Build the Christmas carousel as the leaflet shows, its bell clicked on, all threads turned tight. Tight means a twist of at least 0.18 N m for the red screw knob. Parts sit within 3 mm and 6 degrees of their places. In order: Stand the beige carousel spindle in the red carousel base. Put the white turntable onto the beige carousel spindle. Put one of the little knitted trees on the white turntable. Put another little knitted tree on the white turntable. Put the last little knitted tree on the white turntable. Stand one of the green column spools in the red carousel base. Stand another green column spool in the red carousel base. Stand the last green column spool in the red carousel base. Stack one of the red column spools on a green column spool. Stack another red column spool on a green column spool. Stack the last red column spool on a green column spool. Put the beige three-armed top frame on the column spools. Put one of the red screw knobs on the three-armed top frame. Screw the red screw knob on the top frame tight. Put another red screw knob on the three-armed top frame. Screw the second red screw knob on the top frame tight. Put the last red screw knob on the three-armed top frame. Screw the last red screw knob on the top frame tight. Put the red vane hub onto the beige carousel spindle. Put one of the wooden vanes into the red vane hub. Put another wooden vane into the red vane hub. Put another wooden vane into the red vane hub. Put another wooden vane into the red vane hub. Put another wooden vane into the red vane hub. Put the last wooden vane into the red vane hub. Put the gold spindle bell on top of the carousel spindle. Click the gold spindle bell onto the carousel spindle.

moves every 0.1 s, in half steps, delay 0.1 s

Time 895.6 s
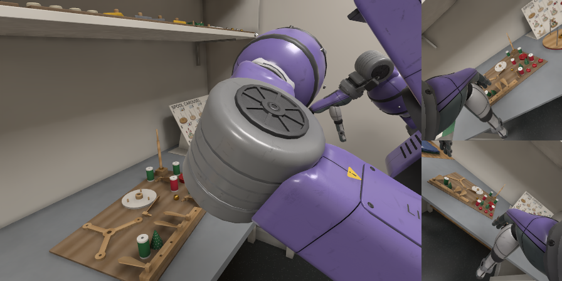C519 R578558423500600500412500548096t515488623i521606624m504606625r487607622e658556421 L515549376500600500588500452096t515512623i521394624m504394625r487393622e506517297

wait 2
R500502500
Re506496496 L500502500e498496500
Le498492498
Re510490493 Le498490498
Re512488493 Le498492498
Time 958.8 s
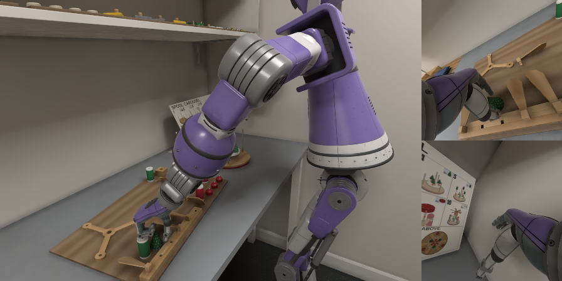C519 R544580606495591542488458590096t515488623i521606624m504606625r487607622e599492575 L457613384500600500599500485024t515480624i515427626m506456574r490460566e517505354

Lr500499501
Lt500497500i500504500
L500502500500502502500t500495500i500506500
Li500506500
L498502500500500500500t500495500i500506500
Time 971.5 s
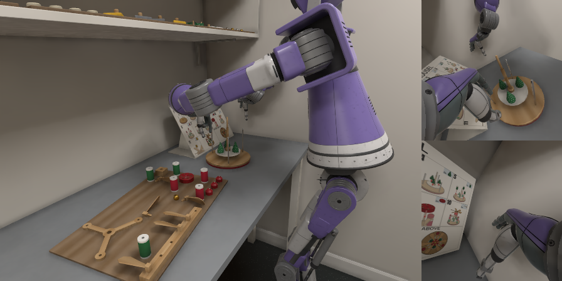C519 R544580606495591542488458590096t515488623i521606624m504606625r487607622e599492575 L488584521521598500452510413027t515482624i515425626m506456574r490460566e492528435

L447506455493466490500
L449510455493466490500
L447510455493466490500
L447512453493466490500
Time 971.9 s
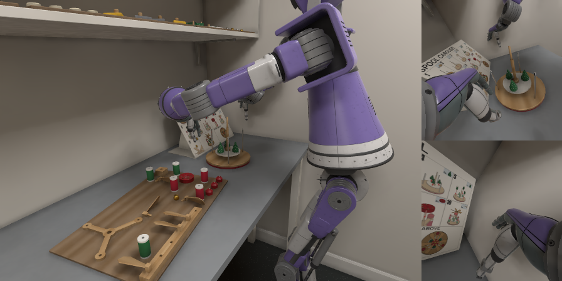C519 R544580606495591542488458590096t515488623i521606624m504606625r487607622e599492575 L476585511528596501478508403027t515482624i515425626m506456574r490460566e490529425

L443518452493466490500
L441520450493466490500
L439526448493466490500e498498476
L438534446493468490500e499500484
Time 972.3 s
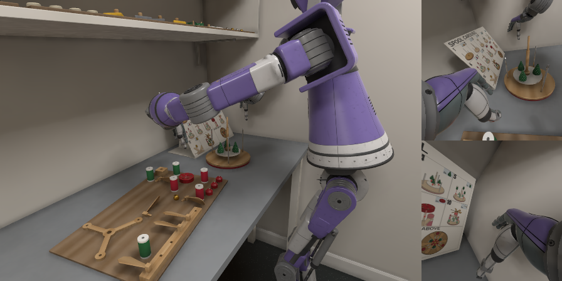C519 R544580606495591542488458590096t515488623i521606624m504606625r487607622e599492575 L464590499535593505504504400027t515482624i515425626m506456574r490460566e490529418

L447538453494474492500
L464544466496482494500
L479530483498490498500
L494514494498496500500
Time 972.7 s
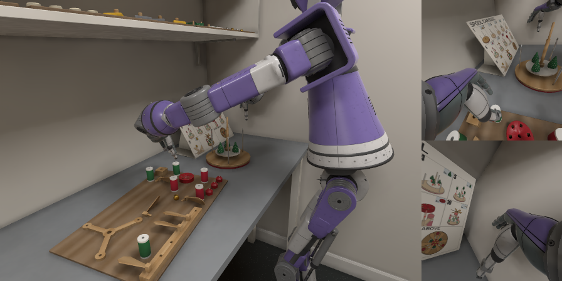C519 R544580606495591542488458590096t515488623i521606624m504606625r487607622e599492575 L455598492539592508519500402027t515482624i515425626m506456574r490460566e491532418

hold
hold
L500514500
L500528500
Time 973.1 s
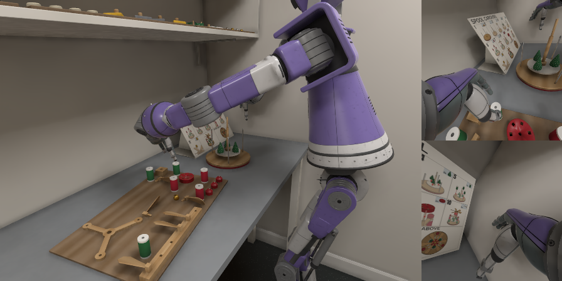C519 R544580606495591542488458590096t515488623i521606624m504606625r487607622e599492575 L455599491538592507519500402027t515482624i515425626m506456574r490460566e491532419

L502536500
L500534500
L500534500
L500530500
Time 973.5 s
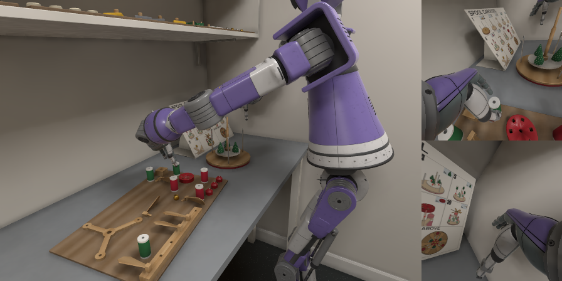C519 R544580606495591542488458590096t515488623i521606624m504606625r487607622e599492575 L455607491539592507519500402027t515482624i515425626m506456574r490460566e493536424

L500518500
hold
hold
hold
Lt499495500i500507500
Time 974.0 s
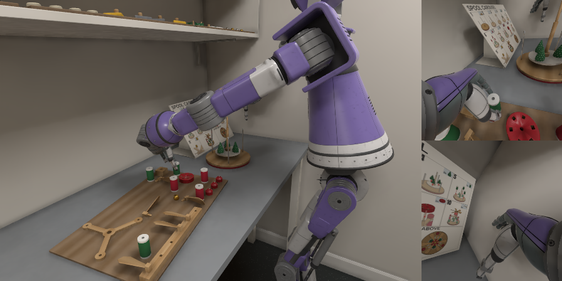C519 R544580606495591542488458590096t515488623i521606624m504606625r487607622e599492575 L455609491539592507519500402027t515482624i515425626m506456574r490460566e494537426

hold
Lt500495500i500507500
Lt500496500i500507500
Lt500496500i500507500
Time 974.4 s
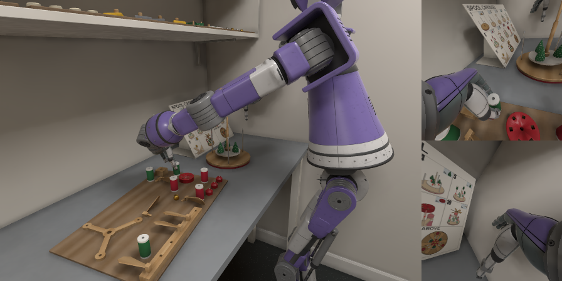C519 R544580606495591542488458590096t515488623i521606624m504606625r487607622e599492575 L455609491538592507519500402017t515477624i515433626m506456574r490460566e494537426

Lt500496500i501507499
Lt500499500i500504499
Lt501493499i501508498m500500499r500500499
Lt501487497i502513496m500500497r500500497
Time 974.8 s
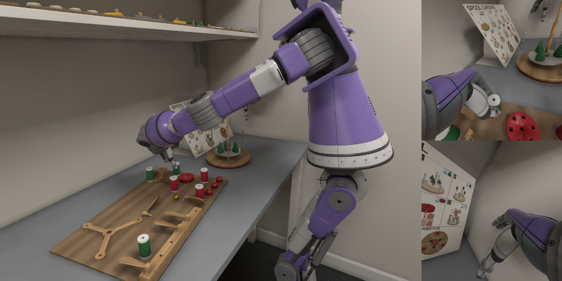C519 R544580606495591542488458590096t515488623i521606624m504606625r487607622e599492575 L455609491538592507519500402015t515476625i515436626m507456574r490460566e494537426

Lt502484496i503515495
L500494500m500500497r500500497
L500482500t501484496i502516495m500500497r500500497
L500474500m500500497
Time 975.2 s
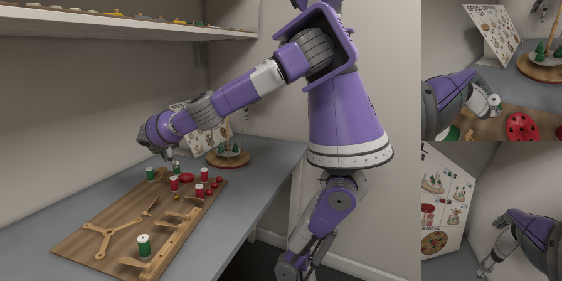C519 R544580606495591542488458590096t515488623i521606624m504606625r487607622e599492575 L455607491538592507519500402013t515475624i516437626m507456570r490460562e494536424

L502472500m500500497r500500497
L504466504
L511458513m500500497r500499497
L520450527
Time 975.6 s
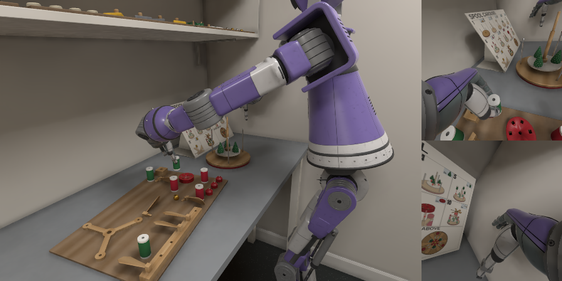C519 R544580606495591542488458590096t515488623i521606624m504606625r487607622e599492575 L456600493538592507519499402014t515475624i515437626m507456567r490459559e492533419

L533444542502502500500m500500497r500499498e487472485
L544442555
L550442563
L555446569500502500500m500499499r500499499
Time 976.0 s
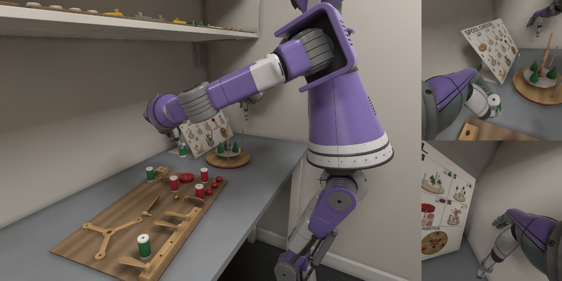C519 R544580606495591542488458590096t515488623i521606624m504606625r487607622e599492575 L465587504538592507519500402013t515475624i515437626m507456564r490458557e489528417

L555448571
L557452573500502498500
L557456573500502498500e495476544
L557460575500504500500
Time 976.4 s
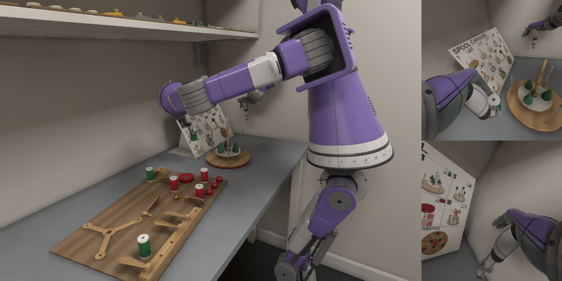C519 R544580606495591542488458590096t515488623i521606624m504606625r487607622e599492575 L477577520539592506517500401014t515475624i515437626m507455563r490457556e488523425

L557464573
L557470575
L557478573
L550492563502502500500e513490553
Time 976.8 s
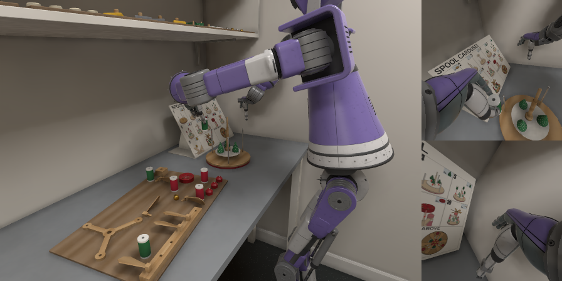C519 R544580606495591542488458590096t515488623i521606624m504606625r487607622e599492575 L490570537539592506516499401014t515475624i515437626m507455563r490457556e490520438

L535510546e513498543
L520516529e510506527
L509512511e505508512
hold
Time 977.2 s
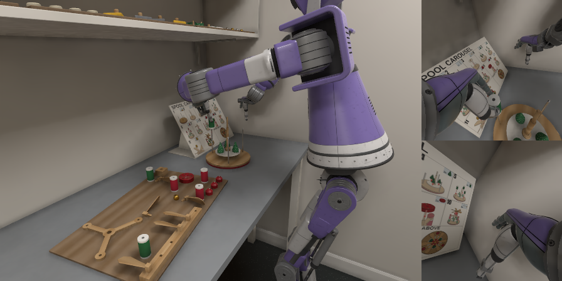C519 R544580606495591542488458590096t515488623i521606624m504606625r487607622e599492575 L495572544539592506515500401014t515475624i515437626m507455563r490457556e492520444

hold
L500500498
hold
hold
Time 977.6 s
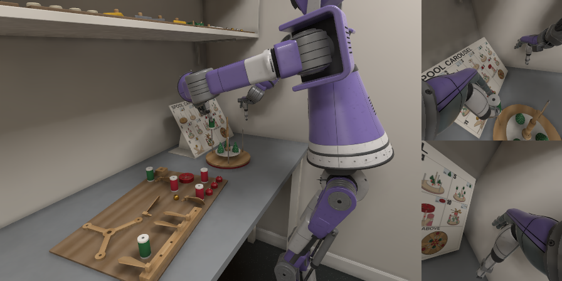C519 R544580606495591542488458590096t515488623i521606624m504606625r487607622e599492575 L495572544539592506515500401014t515475624i515437626m507455563r490457556e492520444

L498500500496500500500
L498502502490498501500
L498504504490498501500
L498506502494500500500
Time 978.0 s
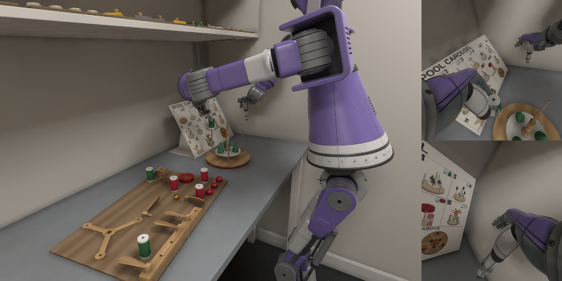C519 R544580606495591542488458590096t515488623i521606624m504606625r487607622e599492575 L495572544539592502516495401014t515475624i515437626m507455563r490457556e492519446

L500508500496500500500
L500510500
L500510500
L500500500
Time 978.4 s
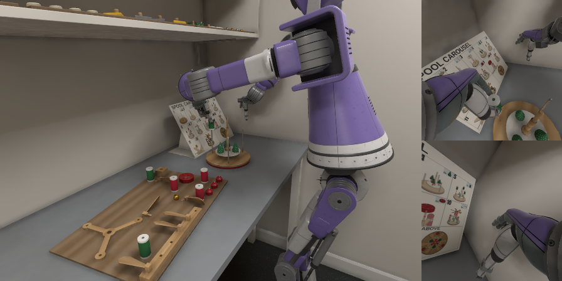C519 R544580606495591542488458590096t515488623i521606624m504606625r487607622e599492575 L495574544539592500516494401014t515475624i515437626m507455563r490457556e493519447

hold
hold
L500500500
Lt502484496i502515496r500499500
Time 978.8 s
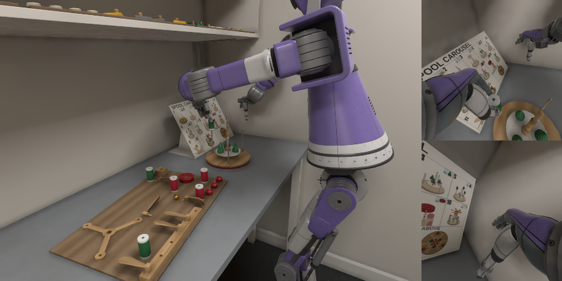C519 R544580606495591542488458590096t515488623i521606624m504606625r487607622e599492575 L495574544539592500516493401014t515475624i515437626m507455563r490457556e493519447

hold
hold
L500494500
L500488500
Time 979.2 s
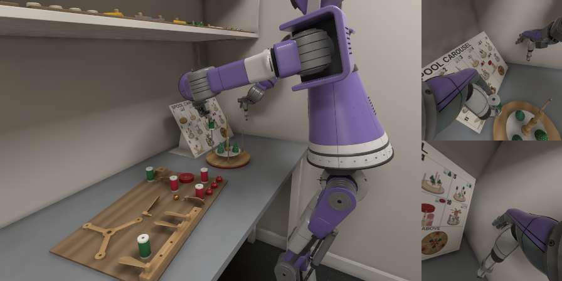C519 R544580606495591542488458590096t515488623i521606624m504606625r487607622e599492575 L495573544538592500516493401014t515475624i515437626m507455563r490456556e493519447

L500490500
hold
hold
hold
L500500500504500500500
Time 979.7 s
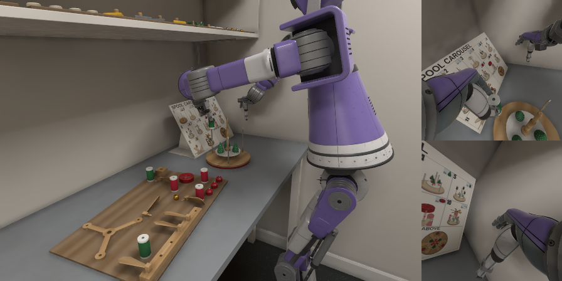C519 R544580606495591542488458590096t515488623i521606624m504606625r487607622e599492575 L495572544538592500516494401014t515474624i515437626m507455563r490456556e492519447

L500500500510500499500
L500502500510502499500
L502504500510502499500
L502506500
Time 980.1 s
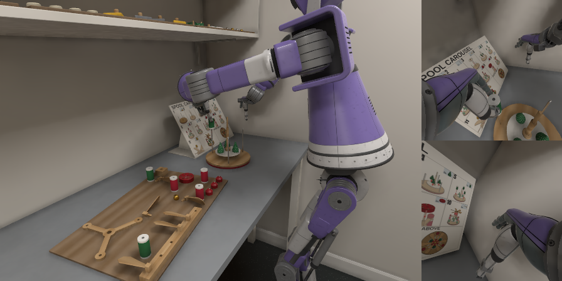C519 R544580606495591542488458590096t515488623i521606624m504606625r487607622e599492575 L495572544539592506515501401014t515474624i515437626m507455563r490456556e492521444

L500508500
L498508500
L500510500
L500510500
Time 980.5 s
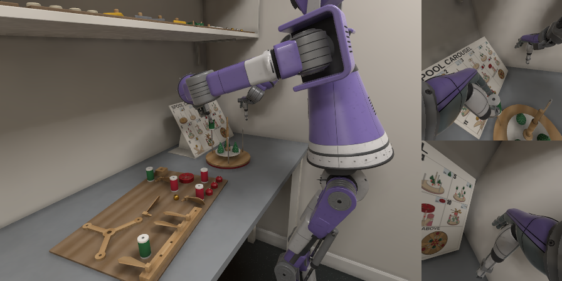C519 R544580606495591542488458590096t515488623i521606624m504606625r487607622e599492575 L495574544539592507515501401014t515474624i515437626m507455563r490456556e492522444

L500508500
L500506500
hold
hold
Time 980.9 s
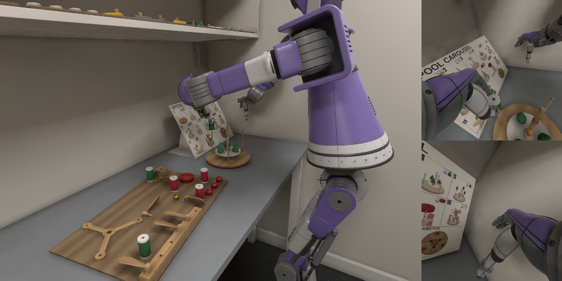C519 R544580606495591542488458590096t515488623i521606624m504606625r487607622e599492575 L495576544539592507515501401014t515474624i515437626m507455563r490456556e493523444

L500512500
L502528500
L502546500
L500558500
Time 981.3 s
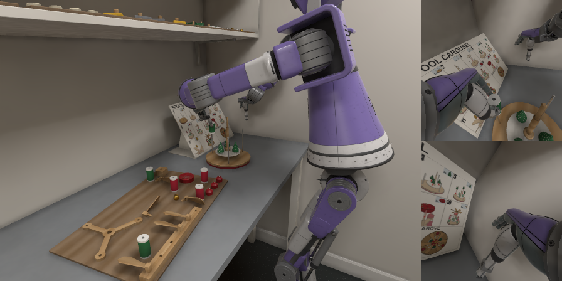C519 R544580606495591542488458590096t515488623i521606624m504606625r487607622e599492575 L495581544539592507515501401014t515474624i515437626m507455563r490456556e494526445

L500568500
L500570500
L500570500e523530517
L500568500
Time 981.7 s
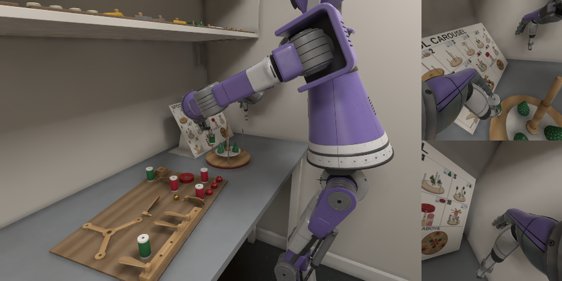C519 R544580606495591542488458590096t515488623i521606624m504606625r487607622e599492575 L495596544539592507515501401014t515474624i515437626m507455563r490456556e499534448

L500558500
L500544500
L500524500
hold
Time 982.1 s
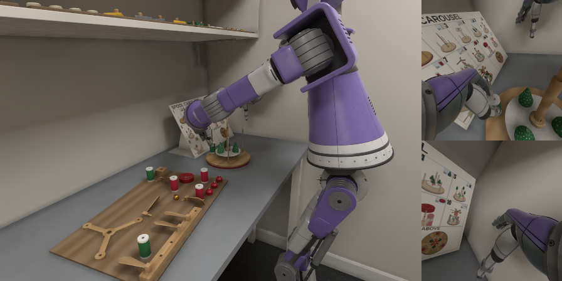C519 R544580606495591542488458590096t515488623i521606624m504606625r487607622e599492575 L495606544539592507515501401014t515474624i515437626m507455563r490456556e504538452

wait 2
Lt500492499i501508498
Lt500501500i500501500
Li500499500
Lt500501500i500498500
Lt500502500i500498500
Lt500503500i499498500
Lt500508500i500490499m500502503r500502504
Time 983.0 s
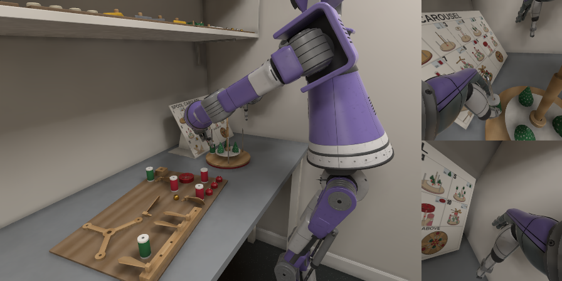C519 R544580606495591542488458590096t515488623i521606624m504606625r487607622e599492575 L495606544539592507515501401019t515478625i515434627m507455563r490456556e503538452

Li500490499m500503505r500503506
Lt500504500m500501507r500503507
Lt500499500i500498500m499500506r500501505
Lm499499506r500500504
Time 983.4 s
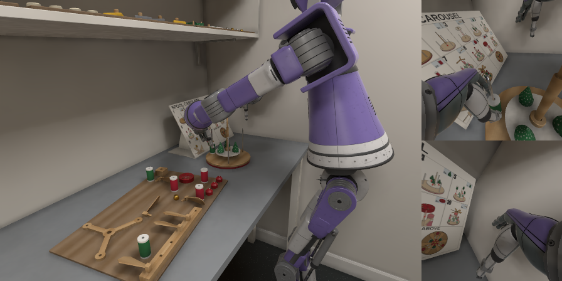C519 R544580606495591542488458590096t515488623i521606624m504606625r487607622e599492575 L495606544539592507515501401028t515483625i515424626m507457570r490460563e503538452

hold
L492494501
L478480497
L469468490500498500500
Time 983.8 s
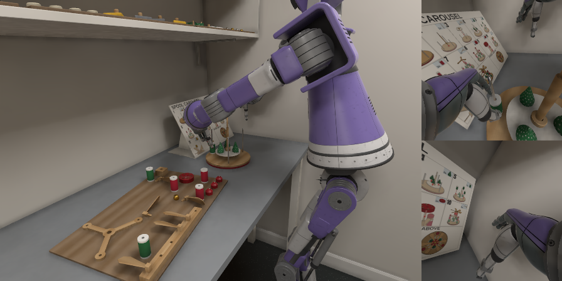C519 R544580606495591542488458590096t515488623i521606624m504606625r487607622e599492575 L493604544539592507515501401027t515482625i515424626m506457574r490460566e503537452

L467464478502494500500
L461464460502488498500
L446468443502480496500e461482426
L436476432504476496500e465482420
